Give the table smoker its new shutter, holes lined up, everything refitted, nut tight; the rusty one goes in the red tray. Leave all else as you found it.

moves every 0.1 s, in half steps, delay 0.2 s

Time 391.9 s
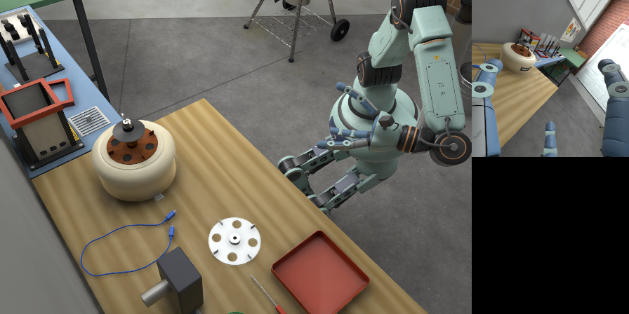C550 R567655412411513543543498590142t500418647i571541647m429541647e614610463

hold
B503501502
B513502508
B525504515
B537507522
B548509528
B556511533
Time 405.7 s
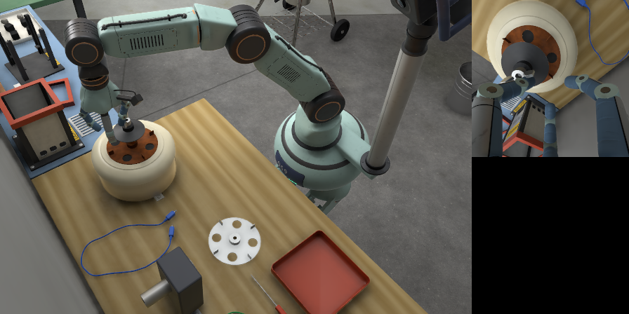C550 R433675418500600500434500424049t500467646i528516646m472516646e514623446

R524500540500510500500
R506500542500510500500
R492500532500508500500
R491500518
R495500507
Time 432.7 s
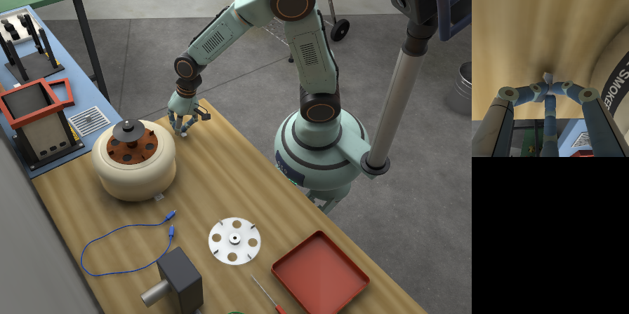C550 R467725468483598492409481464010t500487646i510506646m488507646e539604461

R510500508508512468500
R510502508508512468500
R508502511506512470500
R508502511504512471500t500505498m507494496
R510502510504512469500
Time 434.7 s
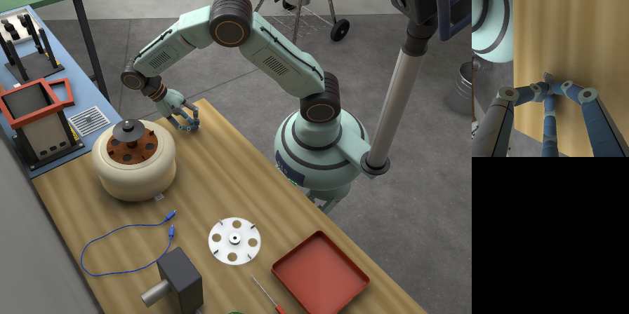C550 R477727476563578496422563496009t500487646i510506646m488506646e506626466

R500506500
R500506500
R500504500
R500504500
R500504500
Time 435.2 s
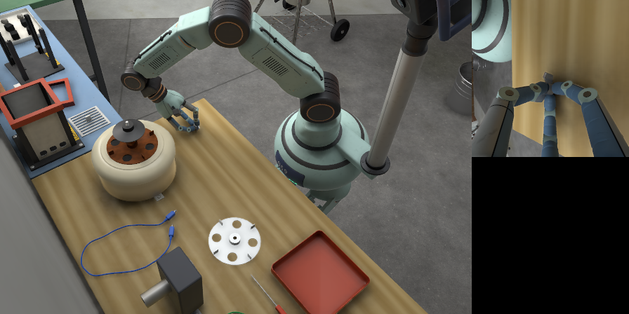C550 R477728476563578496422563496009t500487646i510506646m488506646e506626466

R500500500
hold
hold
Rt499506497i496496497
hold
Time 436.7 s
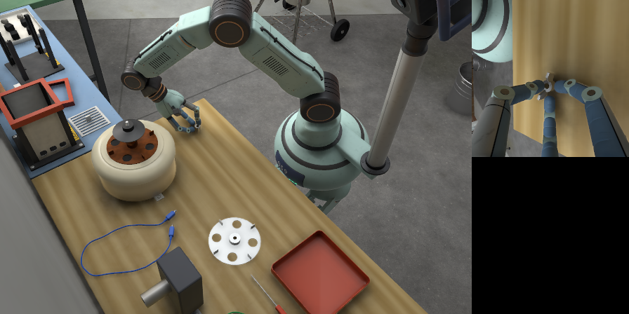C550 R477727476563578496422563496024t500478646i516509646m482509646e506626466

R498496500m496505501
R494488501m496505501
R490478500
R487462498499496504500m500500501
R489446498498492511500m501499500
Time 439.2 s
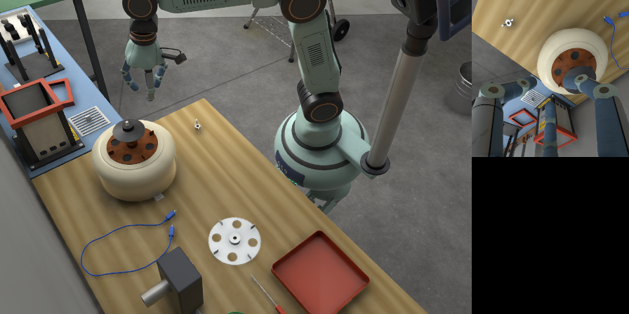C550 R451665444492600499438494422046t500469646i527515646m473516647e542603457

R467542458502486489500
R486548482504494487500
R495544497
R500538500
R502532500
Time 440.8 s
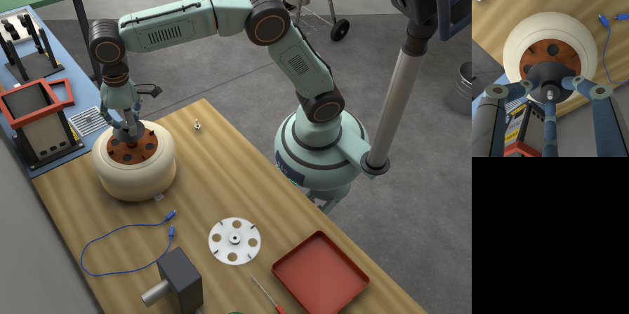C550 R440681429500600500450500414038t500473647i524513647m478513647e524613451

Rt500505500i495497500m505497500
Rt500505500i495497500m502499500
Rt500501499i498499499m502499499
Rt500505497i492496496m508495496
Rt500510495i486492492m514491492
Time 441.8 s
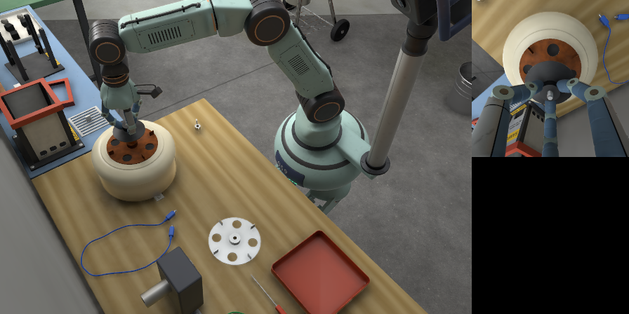C550 R440681429500600500450500414023t500480646i517510646m483510646e524613451

R500474500
R500460502
R500448502
R511440506
R529442511
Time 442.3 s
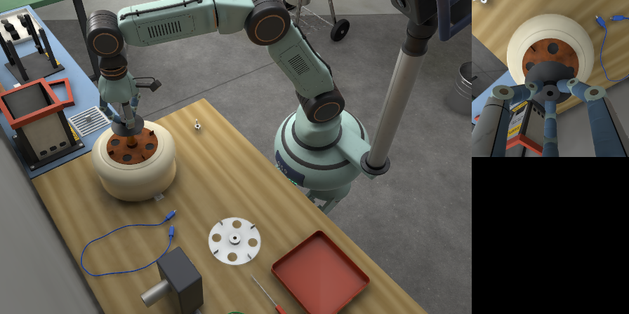C550 R440674429500600500450500414023t500481646i517510646m484510646e524613451

R558462523498500509500i485490492m515490492
R587486536495500515500
R602500543494502520500
R602512541494502522500
R598526540496500519500
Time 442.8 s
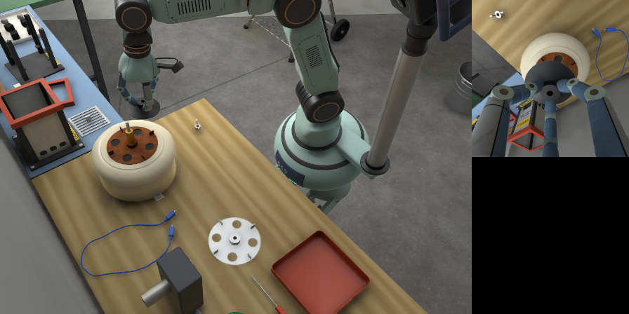C550 R455665435492600497450494414023t500480646i517510646m483510646e540604455

R593538539497500515500
R584554534498502511500
R575568530
R558582523504502489500
R542592518506500478500
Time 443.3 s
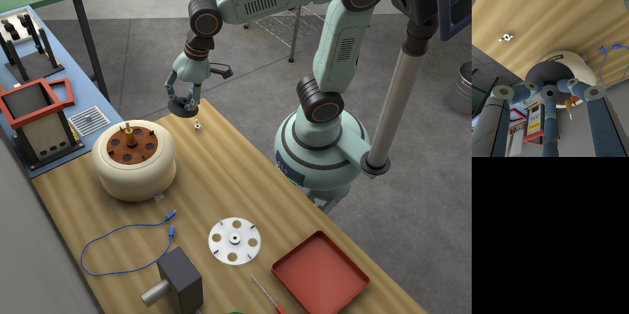C550 R479675445476597494451482415023t500480646i517509646m483510646e575597462

R527600511506500478500
R518602507505502483500
R509606504503502485500
R502604502503500485500
R500592500504500487500
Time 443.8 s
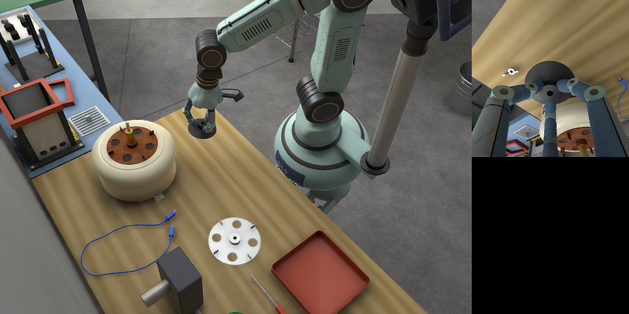C550 R488702449491600498448494415023t500480646i517509646m483510646e571597461

R500582500502500489500
R500556500501500496500
R500534500
R502516500
hold
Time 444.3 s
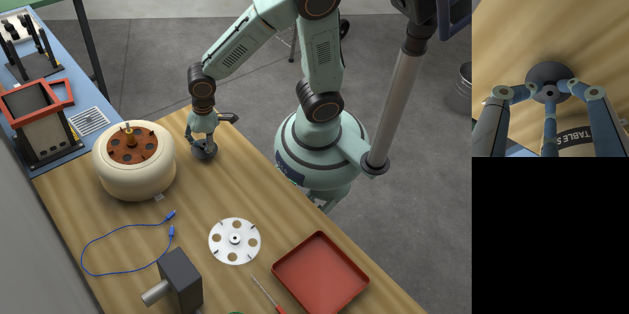C550 R488723449500600500448500415023t500480646i517509646m483510646e551600458

hold
hold
R500502500
R500506500
R500508500
R500508500
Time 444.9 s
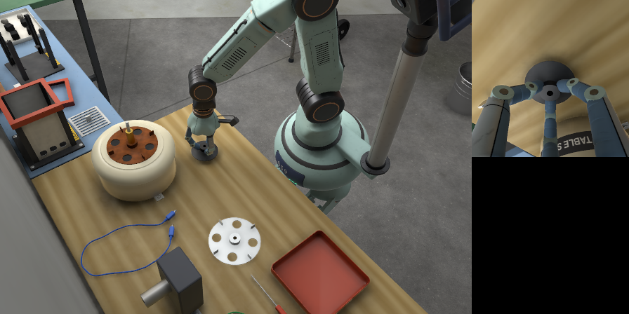C550 R488725449500600500448500415023t500480646i517509646m483510646e549601457

R500508500m515489492
R500508500
R500508500
R500500500
hold
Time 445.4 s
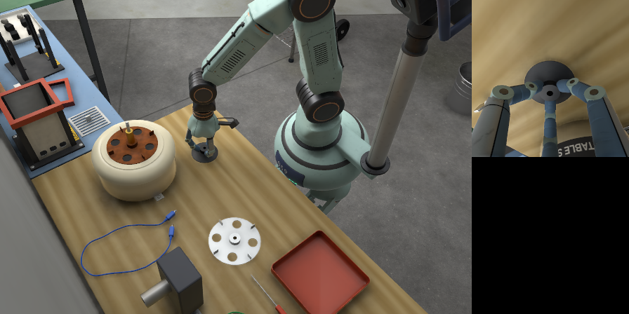C550 R488727449500600500448500415023t500480646i517509646m483509646e548601457

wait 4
Rt500512495i487491493m514491493
R500498500t500505498i494496497m506496497
Rt500499500i501500500m499500500
R498496500t500497500i502501500m498501500
R500486500i502501500m498501500
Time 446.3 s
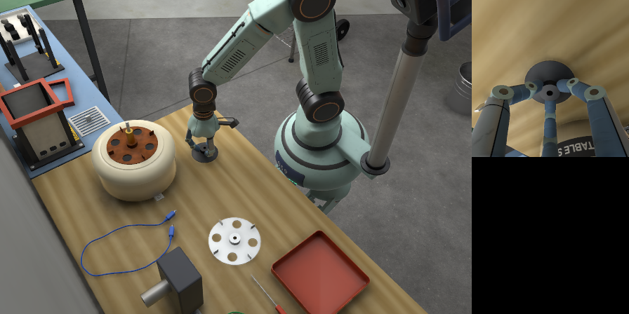C550 R488726449500600500448500415024t500480646i517509646m483510646e548601457

R500472500
R500448500
R500424500i501501500m498501500
R500408500499500504500i501501500
R498402500498500509500t500499500i501501500
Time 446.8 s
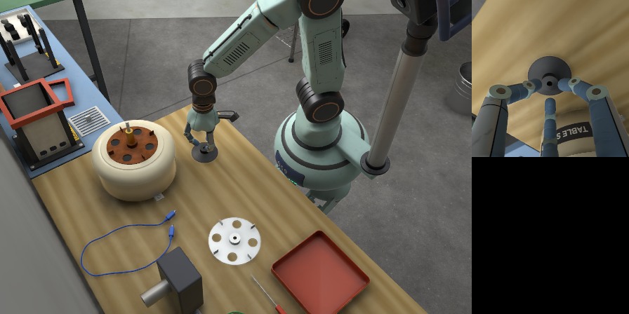C550 R488718449500600500448500415029t500477646i519511646m481511647e553600458

R493396497496500513500
R486396493495498517500
R473402489494498522500
R460406485494500524500
R447418478496500519500
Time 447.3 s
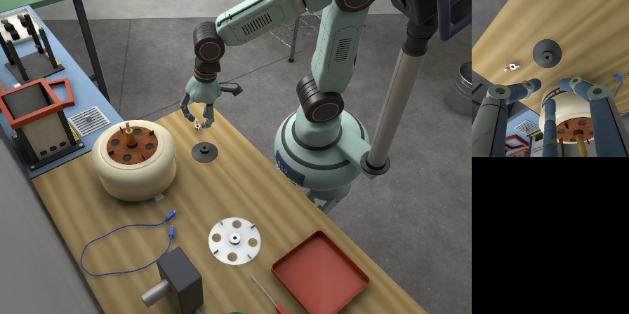C550 R486690448487599497449491415032t500476646i520512646m479512647e572597461

R433430470496498513500
R420446467500498500500
R409458463504498487500
R400474460506500478500
R398486459505500475500
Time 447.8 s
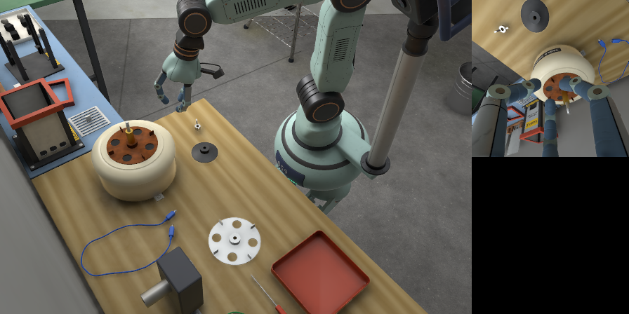C550 R469670441478597494451484414032t500476646i520512646m479512647e569597461

R400498459506498476500
R402510460506498478500
R429536471504500487500
R462558485
R487564494
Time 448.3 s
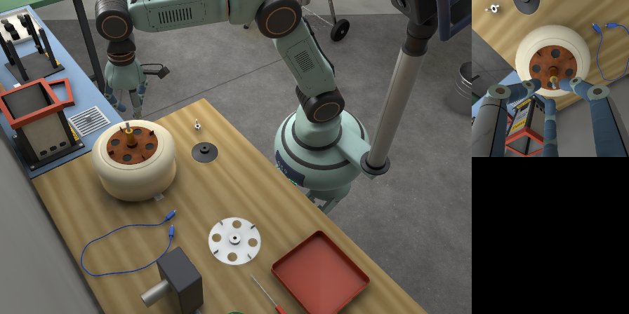C550 R443669430500600500450500413032t500476646i520512646m479512647e530609453

R498560498
R500560500
R500556500
R500542500
R500528500
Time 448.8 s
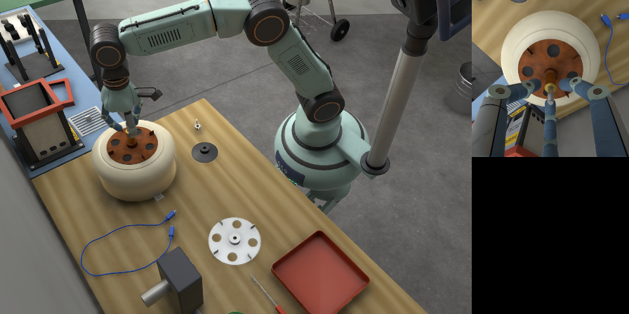C550 R440685429500600500450500414032t500476646i520512646m479512647e524614451

R500514500
hold
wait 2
Rt500504500i496498500m504498500
hold
Rt500504500i496498500m504498500
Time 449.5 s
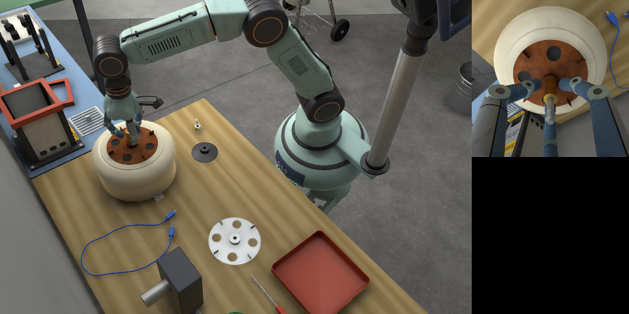C550 R440690429500600500450500414032t500476646i520512646m479512647e523614450

Rt500504500i496498500m505497500
Rt500504500i496498500
Rt500504500i496498500m505497500
Rt500504500i496497500m505497500
Rt500504501i500499500m501500500
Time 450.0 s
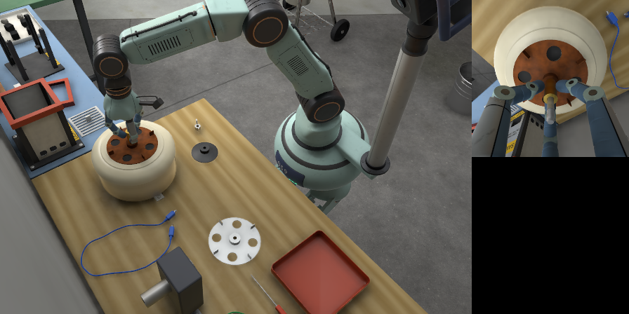C550 R440690429500600500450500414019t500482646i515509647m485509647e523614450

Rt500502499i496498498m504498498
Rt500505497i491495495m509495495
Rt500509494i486492492m514491491
Rt500510495i486492492m515491492
Rm514492492
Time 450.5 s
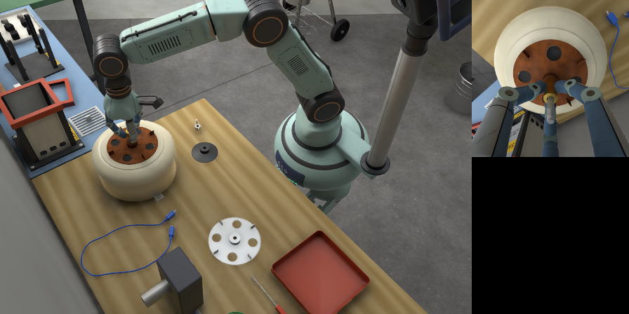C550 R440690429500600500450500414015t500485647i513508647m487508647e523614450

hold
R500494500m513492492
R500482500t500508496i489494494m511493494
R500468500t500506497i491495495m509494495
R500454500
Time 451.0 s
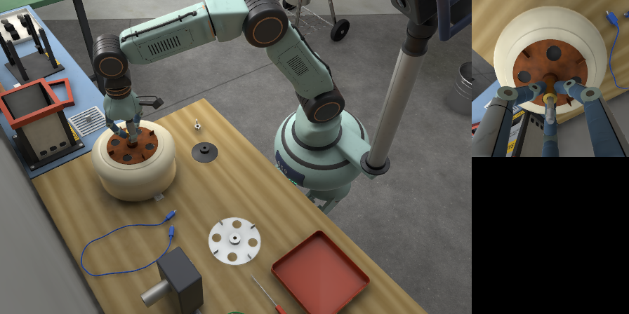C550 R440690429500600500450500414013t500485646i512507646m488507646e523614450

R500446500t500507497i491494495
R500444500t500509496i489494494m511493494
R500444500t500510495i488493493m512492493
R500444500m513492493
R512446500499498504500
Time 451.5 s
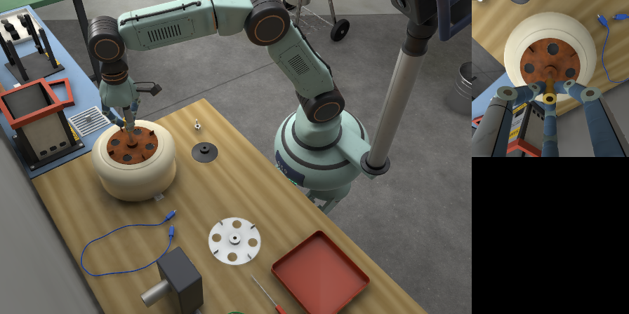C550 R440678429500600500450500414013t500485646i513507646m488507646e524613451

R534446497496498513500t500510495
R564456495494498520500i488492493
R591478494492496522500
R604498492492496520500
R606510491491498518500
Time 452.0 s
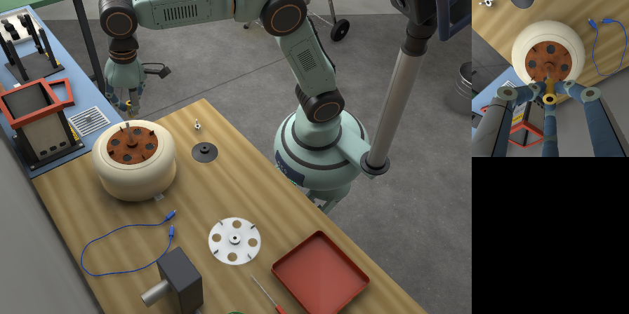C550 R447664428491600497451493413013t500485646i512507646m488507647e536606453

R602520492491496516500
R598532493493496514500
R593548494493496507500
R582562494498496498500
R568576493502496489500
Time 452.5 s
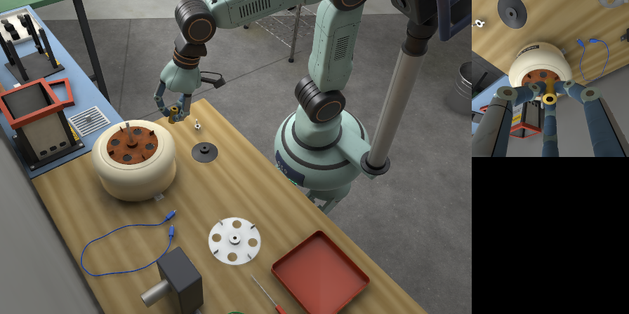C550 R474668426474596489457478413013t500485646i512507646m488507647e571597464

R551588492507496482500
R536596495510496478500
R522598498510496480500
R512604498511496482500
R506604499509496484500
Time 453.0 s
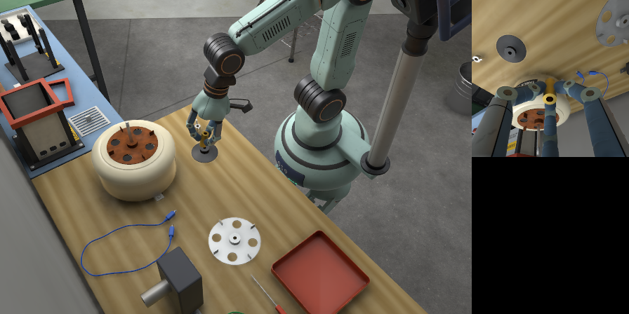C550 R491689424483598491458485411013t500485646i512507646m488507647e574596467

R502596500507498484500m512491492
R500588500507498486500
R498568500504498491500
R500544500
R500524502500500500500
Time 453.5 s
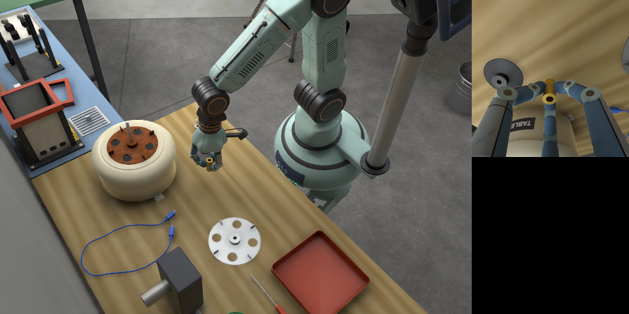C550 R493716424499600499459499409013t500485646i512507646m488506646e554600456

hold
hold
hold
R500502500
R500506500
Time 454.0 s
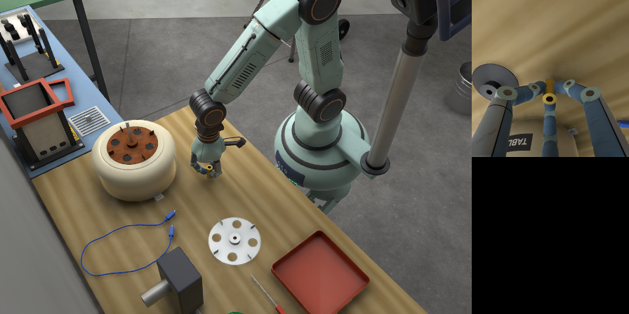C550 R493723424500600500460500409013t500485646i512507646m488506646e549601454

R500508498
R500508498
R500508500
R500508500
R500510500t500511495i489492494m512491493
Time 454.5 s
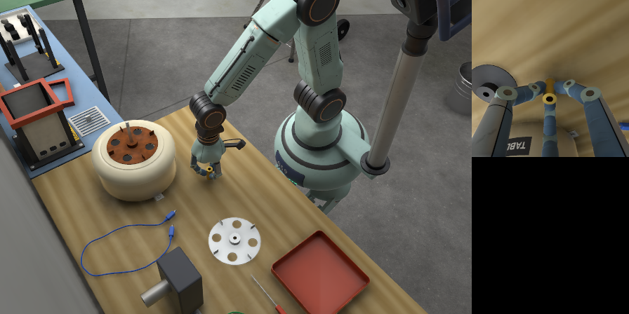C550 R493725424500600500460500409013t500485646i512507646m488506646e548602453

R500498500
hold
hold
hold
hold
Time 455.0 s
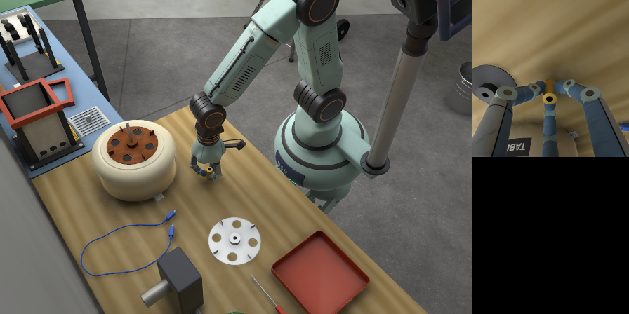C550 R493725424500600500460500409013t500485646i513507646m488506646e548602453

R500500500
Rt500508496i492494495m508494495
Rt500502499i498498499m502498499
R500498500t500499500i501501500m499501500
Rt500497500i503502500m497502500
R500496500t500495500i505503500m495503500
R500484500t500487500i512507500m488507500
R500470500t500490500i510506500m490506500
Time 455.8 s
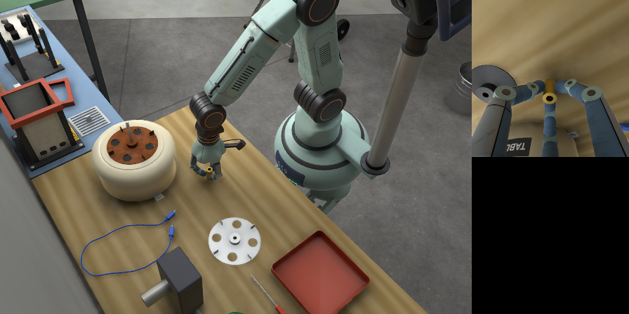C550 R493725424500600500460500409018t500482646i515508646m485508647e548602453

R500448500i507504500
R500426500500502502500t500499500m498502500
R500406500497502507500
R498398500494502511500
R490394502491504516500
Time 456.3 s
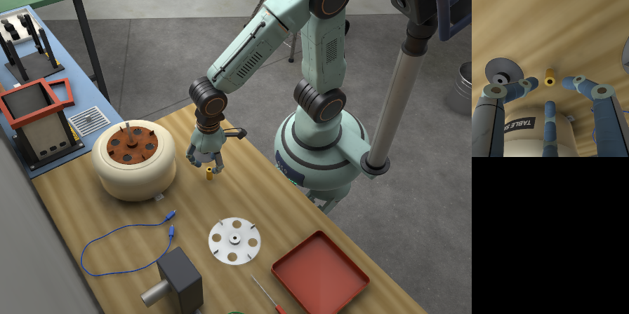C550 R493711424499600500459499409041t500471646i525514646m475514647e555599457

R480398504489504518500
R466404505488504523500
R452412505488504523500
R436422506493504516500
R422434505499504506500
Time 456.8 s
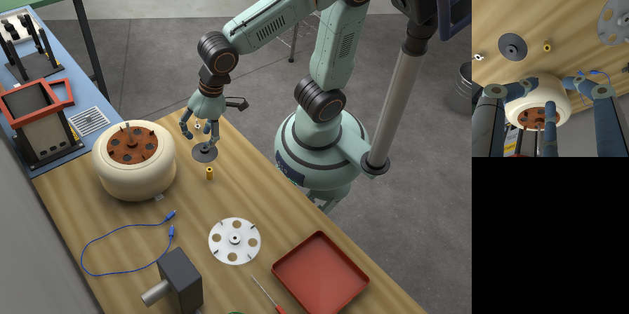C550 R487683425481598490458483411041t500472646i525514646m476514647e573596466

R407450506505504495500
R400464508509504486500
R394480509510504480500
R392492509510504478500
R391502507509504476500
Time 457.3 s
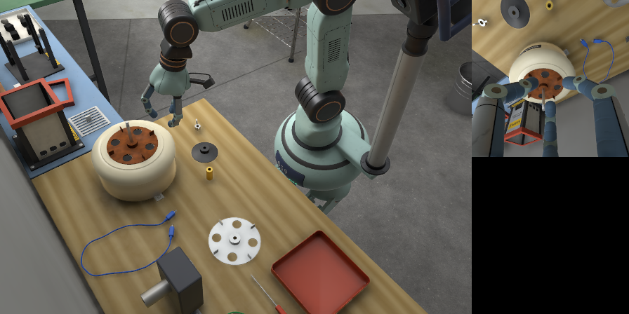C550 R464668427483598493454486412041t500472646i525514646m476514647e560598459

R400516508508504478500
R430542506
R464560503502502498500
R490564502
R498564500
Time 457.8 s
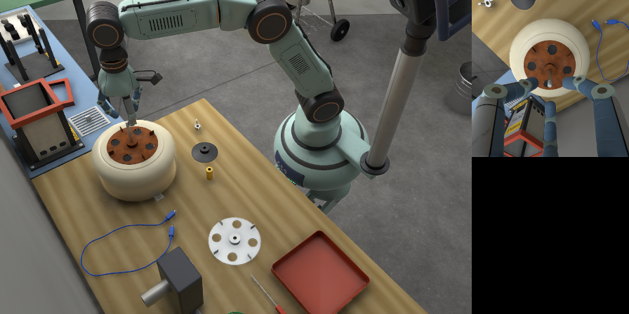C550 R441673429500600499450500413041t500472646i525514646m476514647e526612451

R500564500
R500560500
R500558500
R500554500
R502540500
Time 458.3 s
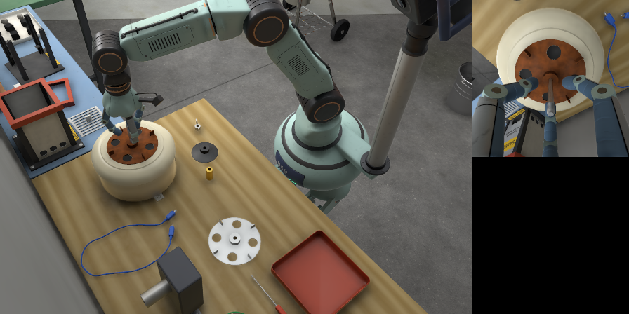C550 R440690429500600500450500413041t500472646i525514646m476514647e523614451

R502526498
R500512500
hold
R500500500
hold
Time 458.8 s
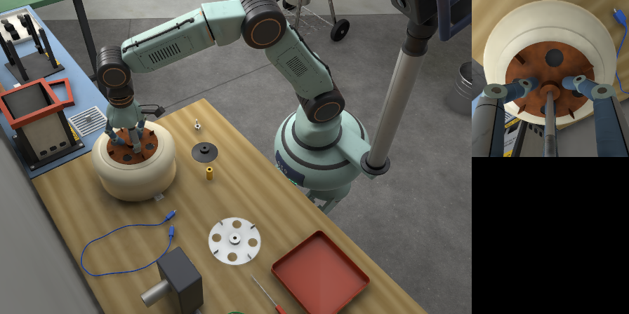C550 R440698429500600500450500413041t500472646i525514646m476514647e522615450

Rt500504500i496498500m504497500
hold
Rt500505500i496498500m504497500
Rt500504500i496498500m504498500
Rt500504500i496498500m504498500
Rt500504500i496498500m504498500
Rt500505500i496498500m505497500
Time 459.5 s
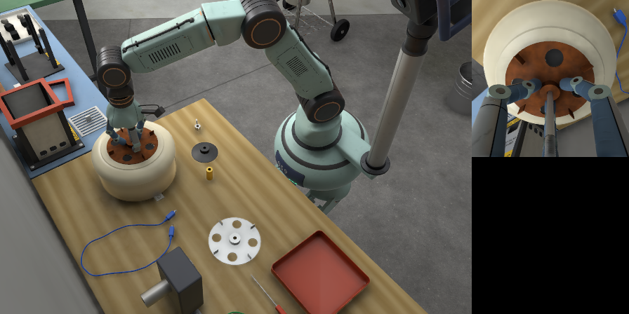C550 R440698429500600500450500413031t500477646i521512646m480511647e522615450

Rt500499500i498499500m500500499
Rt500506497i492495496m508495496
Rt500512494i485491491m516491491
Rt500517492i480488488m521488488
Ri482489489
R500496500t500515493m519488489
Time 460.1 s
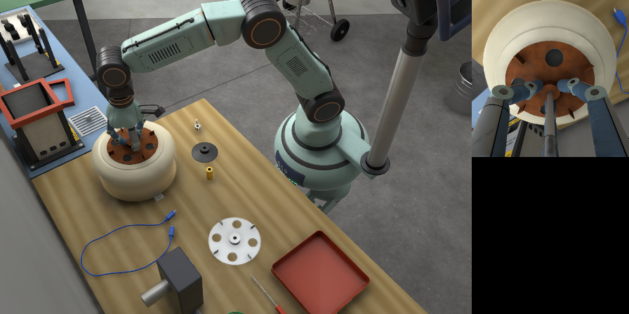C550 R440698429500600500450500413024t500480646i517510646m483510646e522615450

R500486500
R500472500
R500456500
R500446500
R500440500
